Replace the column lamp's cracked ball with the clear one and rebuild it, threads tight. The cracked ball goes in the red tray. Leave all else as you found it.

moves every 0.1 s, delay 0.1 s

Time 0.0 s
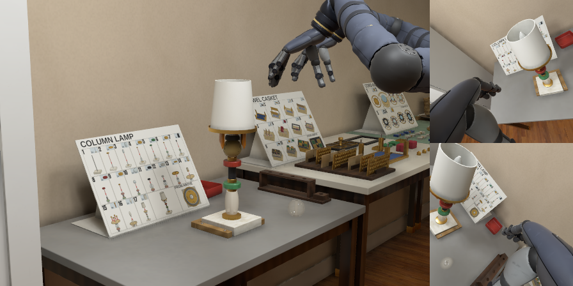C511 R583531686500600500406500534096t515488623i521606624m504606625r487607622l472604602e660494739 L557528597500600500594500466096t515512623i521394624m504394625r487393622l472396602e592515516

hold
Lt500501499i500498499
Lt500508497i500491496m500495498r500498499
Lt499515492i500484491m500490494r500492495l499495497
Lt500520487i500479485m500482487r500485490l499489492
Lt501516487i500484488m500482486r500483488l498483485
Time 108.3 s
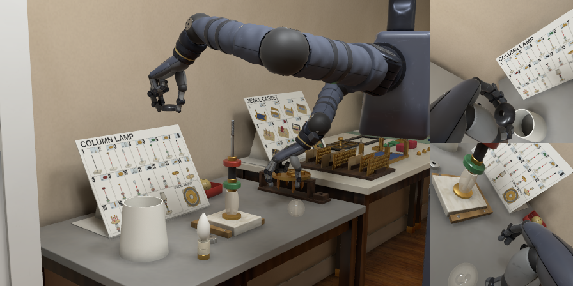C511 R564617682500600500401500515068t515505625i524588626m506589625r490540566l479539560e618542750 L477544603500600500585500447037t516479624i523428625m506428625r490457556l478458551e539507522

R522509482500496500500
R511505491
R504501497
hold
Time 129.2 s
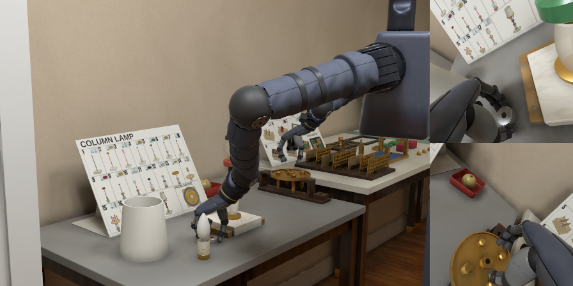C511 R575608738500600500420500560044t515518625i524576625m506576625r490540566l479539560e661528759 L504637617500600500593500462026t516478624i524436625m506436625r490460564l479461558e525538546

L500478500t500488498i499507499m500507498r500500497l501499497
L500462501r500500497
L500450502500499500500t500487497i499508498r500500497l500500498e502473487
L501444503500497500500t501484497m499507497r500500497l500500498e502470488
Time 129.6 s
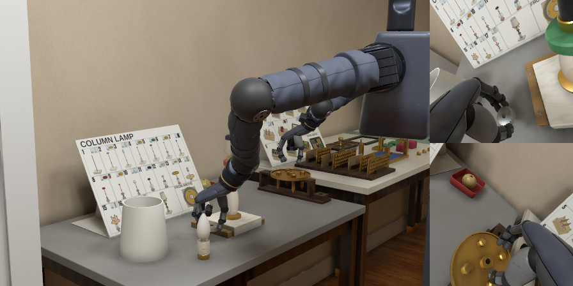C511 R575608738500600500420500560044t515518625i524576625m506576625r490540566l479539560e661528759 L504626617500600500593500463026t515478624i524437625m507437625r490460561l479460555e525533542

L502443504500495500500t501482496i499508497m499508496l500500498e503474490
L503444506500492500500i499509497r500499497l500499498e501476494
L503444507500490500500l500499498e499479499
Re499499500 L505444510500487499500e496479507
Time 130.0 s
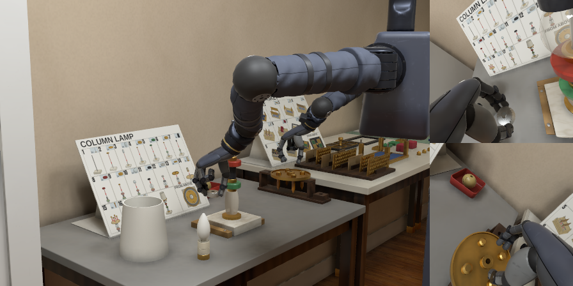C511 R575608738500600500420500560044t515518625i524576625m506576625r490540566l479539560e661529759 L504602619500600500596500471026t515478624i524437625m506437625r490459557l478459552e526522538

L506444512500485499500r500499499l500499499e493476516
L507446515499481500500
L507447518499478500500
L509448521500474500500t502482495r499498499
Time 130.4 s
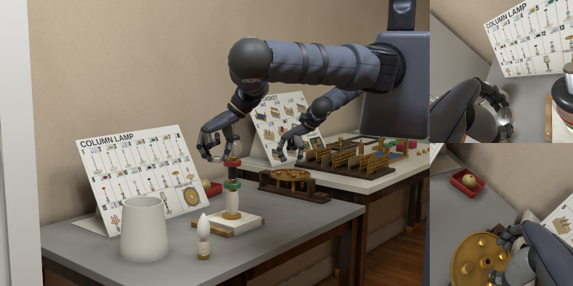C511 R575608738500600500420500560044t515518625i524576625m506576625r490540566l479539560e661528759 L507579624500600500600500495026t515478624i524437625m506437625r490458556l478458551e524512543

L510449524500470500500e488470552
L513451527500466499500e493460561
L515452531499462499500e502447567
L516456534499458500500e514440571
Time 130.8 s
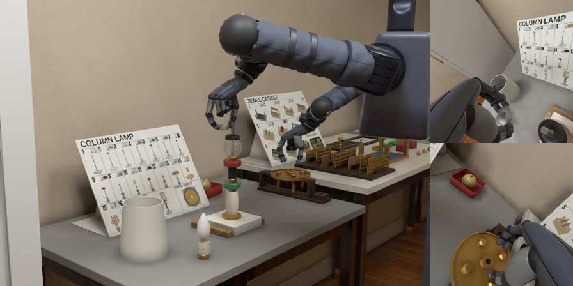C511 R575608738500600500420500560044t515518625i524576625m506576625r490540566l479539560e661528759 L512558634500600501592499540025t515477624i524437625m506437625r490457556l478458551e520500563

L516462535499456500500e524443569
L514481530500462500500e525460559
L510501522500472500500e519478544
L505517511500484500500e512491529
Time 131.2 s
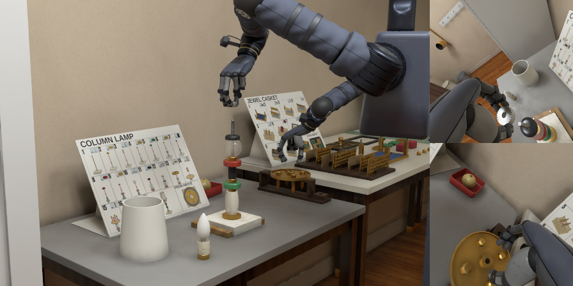C511 R575608738500600500420500560044t515518625i524576625m506576625r490540566l479539560e661528759 L519547648500600500552500585025t515477624i524437625m506437625r490457556l478458551e529476594

L501521504500493500500e507496517
L500514500e503499507
Le501499502
hold
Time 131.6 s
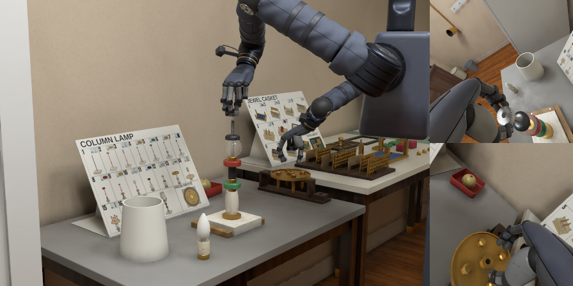C511 R575608738500600500420500560044t515518625i524576625m506576625r490540566l479539560e661528759 L519553649500600500547500588025t515477624i524437625m506437625r490457556l478458551e531475599

hold
L499503499
L499505498
L499507497
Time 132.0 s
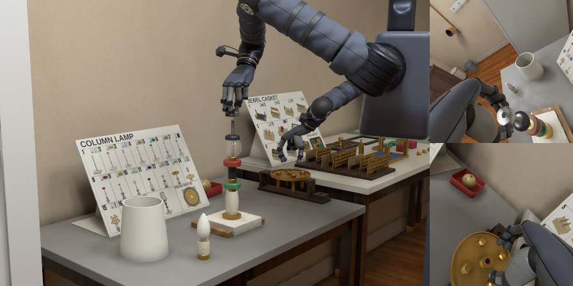C511 R575608738500600500420500560044t515518625i524576625m506576625r490540566l479539560e661528759 L519554649500600500547500588025t515477624i524437625m506437625r490457556l478458551e531475599

L500507498
L500506499
L500505500
L500503500
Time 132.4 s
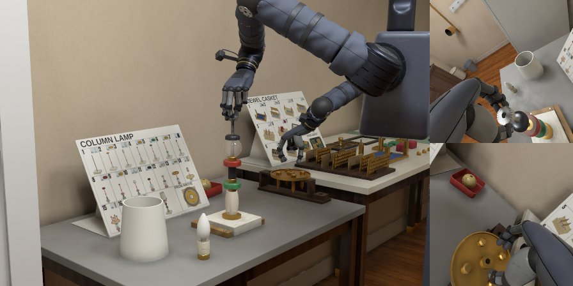C511 R575608738500600500420500560044t515518625i524576625m506576625r490540566l479539560e661528759 L519557649500600500547500588025t515477624i524437625m506437625r490457556l478458551e530477599

hold
L500500499
hold
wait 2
L500505500
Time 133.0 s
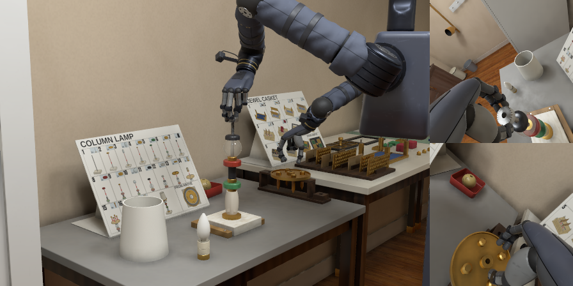C511 R575608738500600500420500560044t515518625i524576625m506576625r490540566l479539560e661528759 L519557649500600500547500588025t515477624i524437625m506437625r490457556l478458551e530477599

L500510500
L500514500
L500515500
L500515499
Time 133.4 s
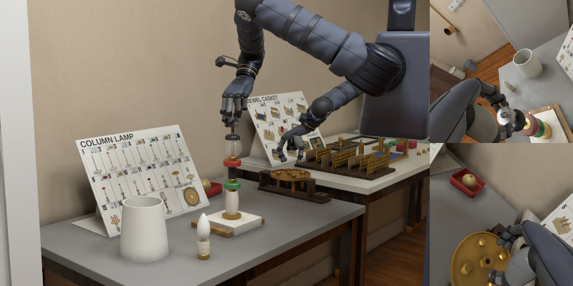C511 R575608738500600500420500560044t515518625i524576625m506576625r490540566l479539560e661528759 L519562649500600500547500588025t515477624i524437625m506437625r490457556l478458551e529479600

L500512499500502500500
L500506500501514500500
L500502500501528500500i498510497m500507498e501492489
L500501499500542500500
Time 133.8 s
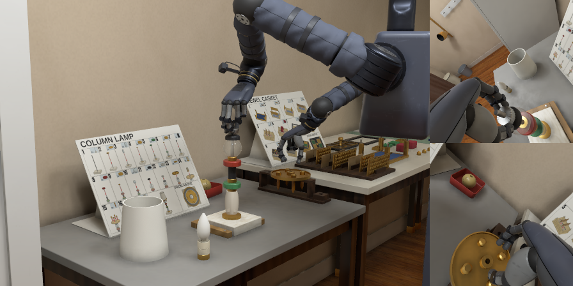C511 R575608738500600500420500560044t515518625i524576625m506576625r490540566l479539560e661528759 L519566649500600500558500581025t516477624i524437625m506437625r490457556l478458551e528481600

L500501500500551500500
L500501500500555500500e498493462
L500501500500556500500
L501501500500556500500
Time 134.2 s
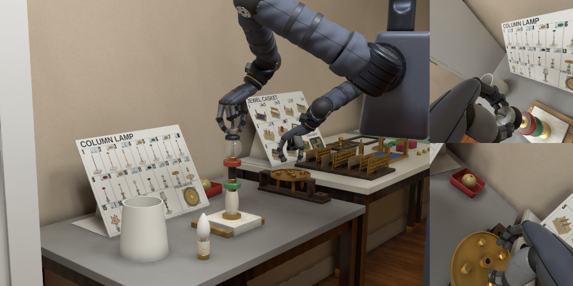C511 R575608738500600500420500560044t515518625i524576625m506576625r490540566l479539560e661528759 L518566649500600500599500511025t517477624i524436625m506438625r490457556l478458551e527477584

L502501500500556500500t499482496e492519440
L502501499500555500500e492532436
L502501499501553500500
L502501498501547500500
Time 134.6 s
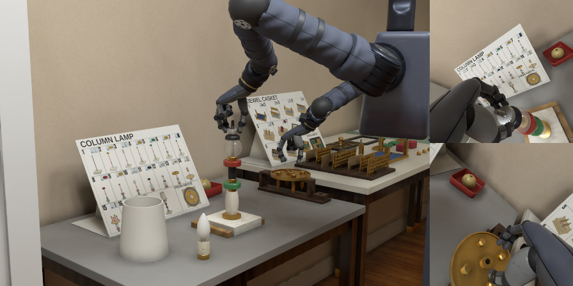C511 R575608738500600500420500560044t515518625i524576625m506576625r490540566l479539560e661528759 L518566649500600499583500444025t516476624i524436625m506437625r490457556l478458551e525484565

L502502498500541499500
L502502498499537499500t499485496i497513496m500509496
L501502498500534499500
L500502498500532499500e497519489
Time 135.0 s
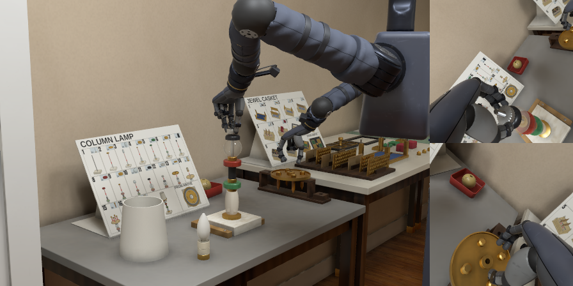C511 R575608738500600500420500560044t515518625i524576625m506576625r490540566l479539560e661528759 L519566649500600500531500405025t515476624i523435626m506436625r490457556l478458551e526490551

L500501498500531499500e493532489
L501501498500532499500e491540491
L501501497500536499500e490544498
L500501497500540499500e489544508
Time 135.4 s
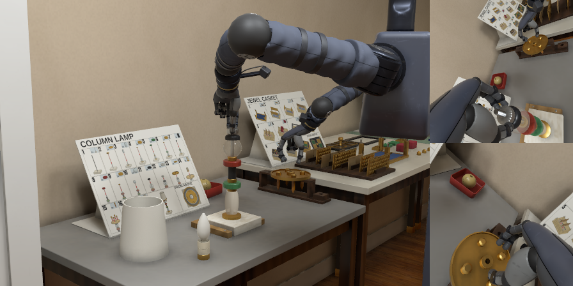C511 R575608738500600500420500560044t515518625i524576625m506576625r490540566l479539560e661528759 L519566650499600500491500400025t515476624i523435626m506436625r490457556l478458551e524500548

L500502497500544499500
L500502497499550499500
L500502497499555500500
L500502498500556499500
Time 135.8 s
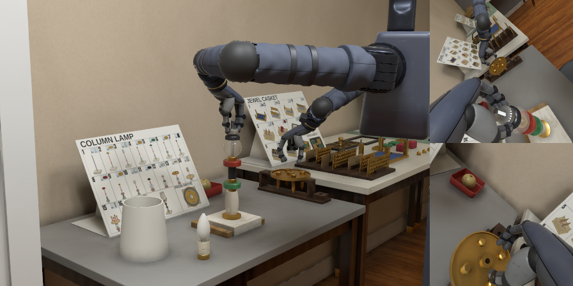C511 R575608738500600500420500560044t515518625i524576625m506576625r490540566l479539560e661528759 L519566650499600500430500428025t515476624i523435626m506436625r490457556l478458551e519514556

L499501498499556499500e492505552
L499501498499556500500e496493552
L499502498499556500500
L499501499499556500500e502492548
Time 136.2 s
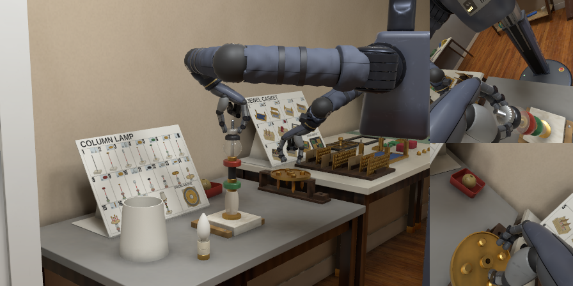C511 R575609738500600500420500560044t515518625i524576625m506576625r490540566l479539560e661528759 L519566650500600501400500502025t515476624i523435625m506436625r490457556l478458551e516516576

L499501499499552500500e505479541
L498501500499544500500e508469533
L498501500499530500500e507476522
L498501500499514500500
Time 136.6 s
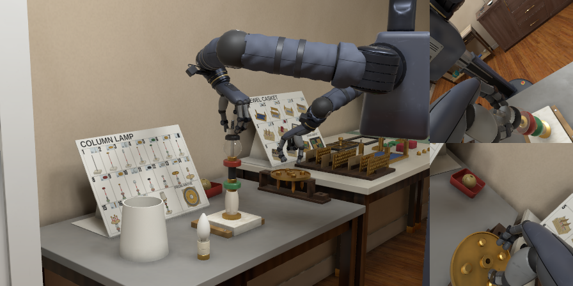C511 R575608738500600500420500560044t515518625i524576625m506576625r490540566l479539560e661528759 L519566649500600500424500565025t515476624i523436625m506437625r490457556l478458551e518508593

hold
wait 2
Lt500492499i500506499m500504499
L499501500500499500500t501500500i500501500m500501500
L499501500500498500500t500501500i500499500m500499500
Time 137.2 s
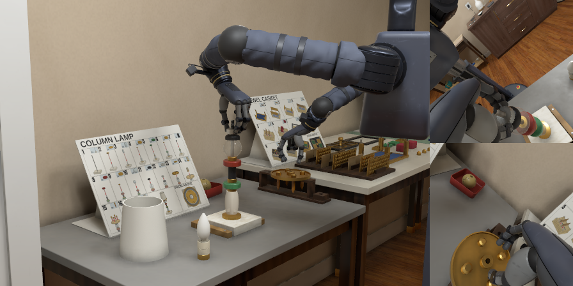C511 R575608738500600500420500560044t515518625i524576625m506576625r490540566l479539560e661528759 L519566649500600500429500570026t514477624i523436625m506436625r490457556l478458551e519505595

L498501500500496500500t500502500i499497500m500497500
L499501500500485500500t500503500i499496500m500496500
L499501500500471500500t500503500e497502484
L500500500500458500500t500501500
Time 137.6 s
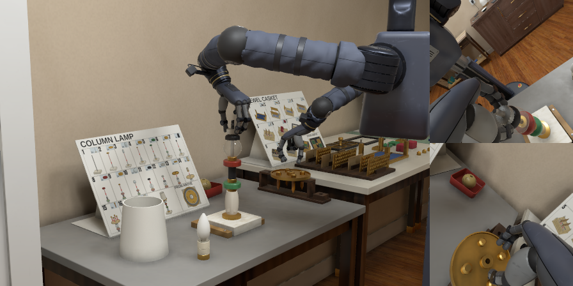C511 R575608738500600500420500560044t515518625i524576625m506576625r490540566l479539560e661528759 L519566649500600500422500563032t514479624i523432626m506433626r490457556l478458551e518506594

L500499499500449500500t500499500i500497500m500496500r500501502l500501501e497497463
L500499499501445500500t500498500
L500499499501445500500i501498500r500502503l501502502e501496450
L501499500501445500500r500503503l501502503
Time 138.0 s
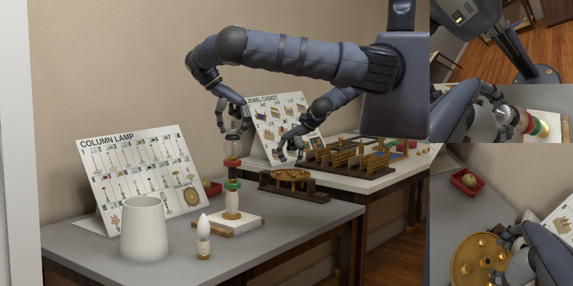C511 R575608738500600500420500560044t515518625i524576625m506576625r490540566l479539560e661528759 L519567649500600499400500498036t515480624i523429626m506429626r490458557l478459552e517506580

L501499500500444500500r500501506l501501505e508491450
L501499500501444500500r500500505e512485454
L500499500501446500500r500500504l501501503
L501499500501452500500r500500502l500500502e515476471
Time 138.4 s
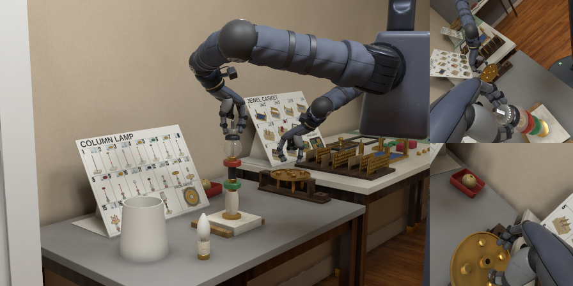C511 R575608738500600500420500560044t515518625i524576625m506576625r490540566l479539560e661528759 L519567649500600499441499420036t515479624i524428626m506428626r490460563l479461557e521500556

L501499500501457500500r500500502l500500502
L501500501501462500500e515461497
L501500501500470500500
L501499501500476500500
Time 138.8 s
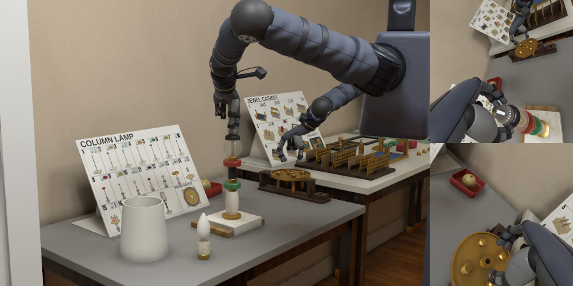C511 R575608738500600500420500560044t515518625i524576625m506576625r490540566l479539560e661528759 L519567649500600500497500400036t515479624i524428626m506428626r490460566l478461559e527485554

L501500500500479500500e515461520
L500500499500480500500e512472516
L500500499500479500500e506488508
L501500500500475500500e497507498
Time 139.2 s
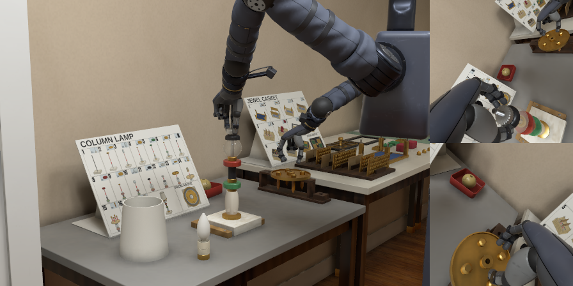C511 R575608738500600500420500560044t515518625i524576625m506576625r490540566l479539560e661528759 L519566649500600500527500404036t515479624i524428626m506428626r490460566l478461559e532474560

L500500500500471500500e489521493
L498499500500468500500e485527496
L498499501500462501500e482529505
L499500501500454501500e483524523
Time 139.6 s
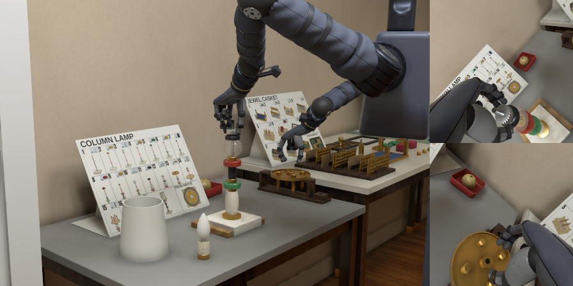C511 R575608738500600500420500560044t515518625i524576625m506576625r490540566l479539560e661528759 L519566649501600500560499420036t515479624i524428626m506428626r490460566l478461559e528481558

L500500501500447500500
L501500501500445500500
L501500501500445500500e499493557
L501501500499444500500
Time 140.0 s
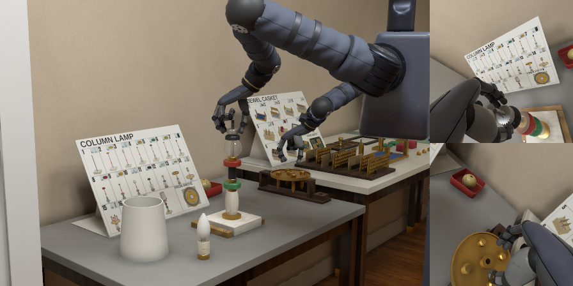C511 R575608738500600500420500560044t515518625i524576625m506576625r490540566l479539560e661528759 L519566649500600501598500481036t515479624i524428626m506428626r490460566l478461559e523486572

L501501500499444499500e504498551
L501501500499444499500e506499544
L500500500499448499500t500496501i500506500m500505500
L501500500499456499500
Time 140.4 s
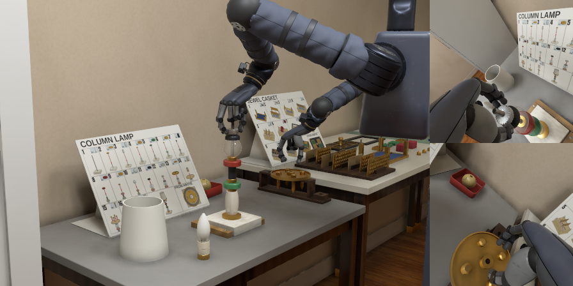C511 R575608738500600500420500560044t515518625i524576625m506576625r490540566l479539560e661528759 L519566649500600501581500558036t515479624i524428626m506428626r490460566l478461559e524485593

L501500500499470500500t500495500i500507500m500506500
L500501499500486500500t500494500i500502500m500501500
Lt501495499i500504499m500503499
Lt502488497i499506498m500506498r500500498l500500498
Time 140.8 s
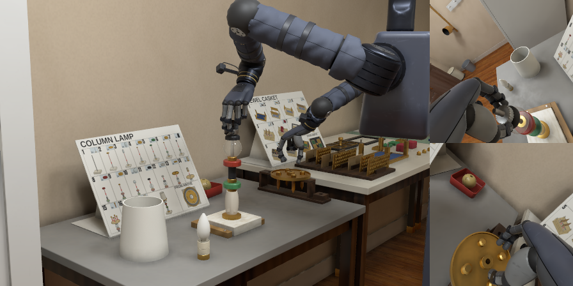C511 R575608738500600500420500560044t515518625i524576625m506576625r490540566l479539560e661528759 L519566649499600500547500588027t514475625i524433626m506432626r490460566l478461559e525488600

L501500500500508500500t502481494i498510497m500509496r500500497l501500497
L500500500500521500500t502480494i498510497m500510496r500500497e502492493
L500500499500535500500r500500497l501499497
L500499499500546500500m500509497r500500497
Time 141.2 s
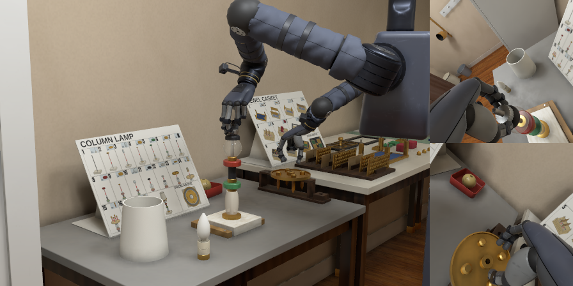C511 R575608738500600500420500560044t515518625i524576625m506576625r490540566l479539560e661528759 L519567650500600500559500581025t515473624i524434626m506433625r490460563l479461557e525487598

L500499500500552500500r500500497l500499498e498491466
L500500500500555500500t500482495r500499497l500500498
L500499500500556500500e498498452
L500500500500555500500r500499497l500499498
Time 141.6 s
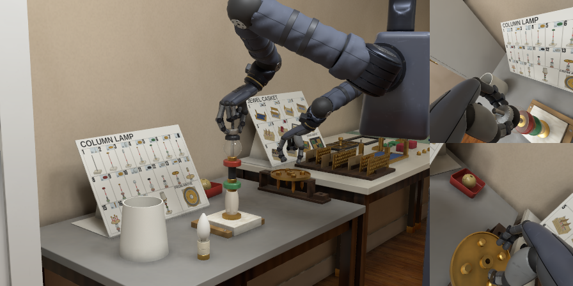C511 R575608738500600500420500560044t515518625i524576625m506576625r490540566l479539560e661528759 L519567649500600500598500521025t516474624i524434626m506433625r490459559l479460554e524484585

L500500500501555500500e501507443
L500500499501555500500
L500500499501551500500r500499499l500499499
L500500499500544500500e508503469
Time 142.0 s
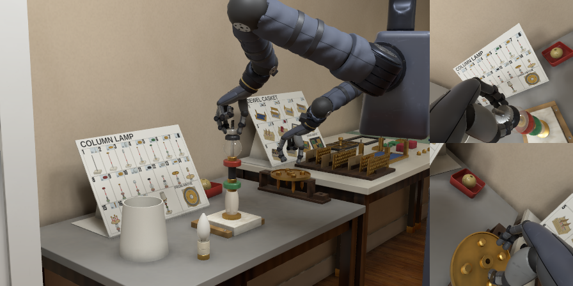C511 R575608738500600500420500560044t515518625i524576625m506576625r490540566l479539560e661528759 L519567649500600500582500443025t515474624i524434626m506433625r490459557l478459552e524486562

L500500500500538500500e509493483
L500500500500534500500
L500500500500531499500e500508490
L499500500500529500500e494525488
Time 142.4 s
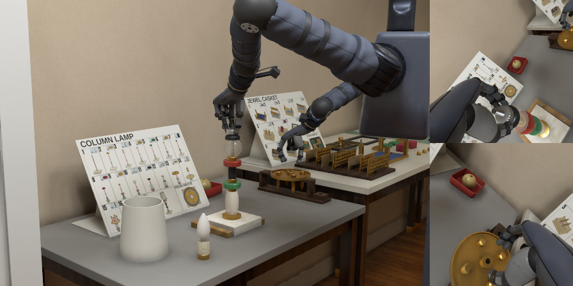C511 R575608738500600500420500560044t515518625i524576625m506576625r490540566l479539560e661528759 L519567649500600499537500407025t515473624i524434625m506433625r490458556l478458551e527486553

L499500500501529500500e491537488
L499500500500532500500e489543493
L500500500500537500500e489545499
L500500500500540500500e488546510
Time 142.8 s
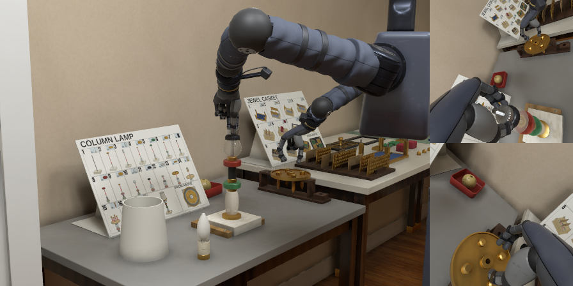C511 R575608738500600500420500560044t515518625i524576625m506576625r490540566l479539560e661528759 L519567649500600500494500400025t515474625i524434625m506433625r490458556l478458551e524500549

L499500499500545500500
L499500499500551500500
L500500500500555500500
L500500500500556500500
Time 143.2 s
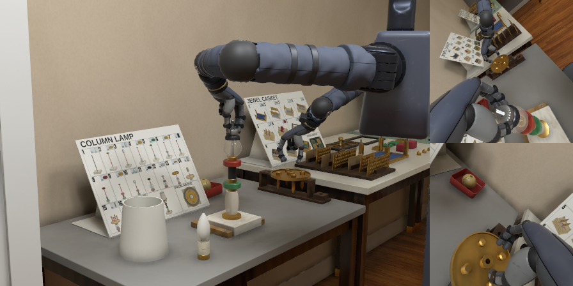C511 R575608738500600500420500560044t515518625i524576625m506576625r490540566l479539560e661528759 L519567649500600500427500431025t515473624i524434626m506433625r490458556l478458551e517516561

L500500500499556500500t499482494r499499499e493501553
L500500500499556500500e496494555
L500500500499557501500e500493550
L501500500499556501500e503487546
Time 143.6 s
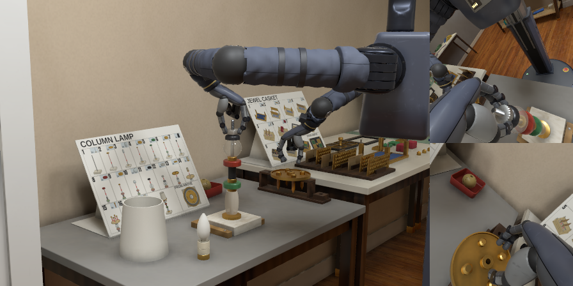C511 R575608738500600500420500560044t515518625i524576625m506576625r490540566l479539560e661529759 L519567649501600501400501495025t515473624i524434626m506433625r490457556l478458551e516516577

L501500500499550501500e506475539
L501499501499542501500e508469531
L501499500499527501500e506478520
hold
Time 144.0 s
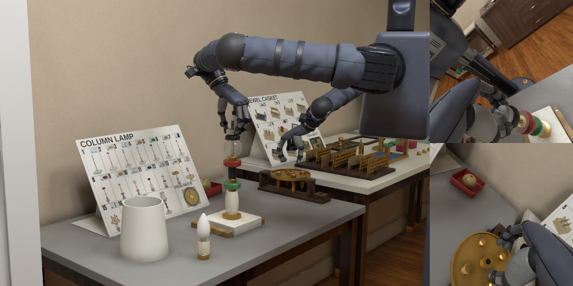C511 R575608738500600500420500560044t515518625i524576625m506576625r490540566l479539560e661528759 L519567649501600501422501563025t515474624i524435625m506434625r489457556l478458551e518508593

L500499500499503501500
hold
hold
Lt500483496i499508498m500507497
